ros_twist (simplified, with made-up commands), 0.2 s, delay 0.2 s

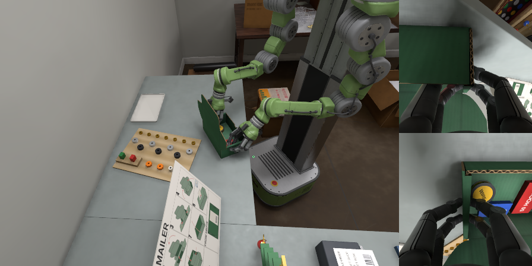R 477 -105 46, 27 5 -96, -1 100 5, 3, tips 19 -10 146, 18 9 146, -18 8 146, -18 -11 146. L 475 103 48, 71 -2 -71, 2 100 0, 3, tips 19 10 146, 18 -9 146, -18 -9 146, -18 10 146. Base. Camera 819 651 852, -22 -64 -73, -91 40 -8

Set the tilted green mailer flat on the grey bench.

right_twist: {linear: {x: 0.000, y: 0.000, z: 0.000}, angular: {x: 0.00, y: 0.00, z: 0.00}}
right_gripper: {position: 0.008}
right_thumb: {thumb_x: 0.000, thumb_y: -0.008, thumb_z: 0.000}
right_index: {index_x: 0.000, index_y: 0.014, index_z: 0.000}
right_middle: {middle_x: 0.000, middle_y: 0.014, middle_z: 0.000}
right_ring: {ring_x: 0.000, ring_y: -0.012, ring_z: 0.001}
left_twist: {linear: {x: 0.000, y: 0.000, z: 0.000}, angular: {x: 0.00, y: 0.00, z: 0.00}}
left_gripper: {position: 0.007}
left_thumb: {thumb_x: 0.000, thumb_y: 0.007, thumb_z: -0.001}
left_index: {index_x: 0.000, index_y: -0.013, index_z: 0.000}
left_middle: {middle_x: 0.000, middle_y: -0.013, middle_z: 0.000}
left_ring: {ring_x: 0.000, ring_y: 0.011, ring_z: 0.000}
cmd_vel: {linear: {x: 0.000, y: 0.000}, angular: {z: 0.00}}
